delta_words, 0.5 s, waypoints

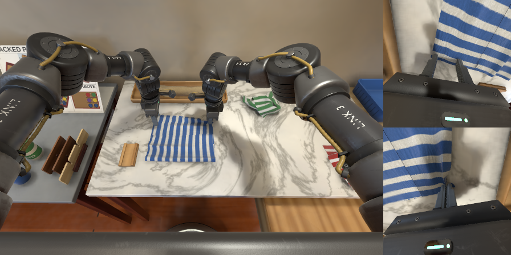R 83 629 489, 0 100 1, 0 -1 100, 2. L -160 620 495, -1 100 -1, 1 -1 -100, 45. Base. Head 0 54. Camera 1463, 0 81 58, 100 0 0

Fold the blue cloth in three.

R right 1 down 3 near 1 tipaway 0 close 2 L right 1 down 7 away 2 tipaway 0 open 2 B500500500 E501500
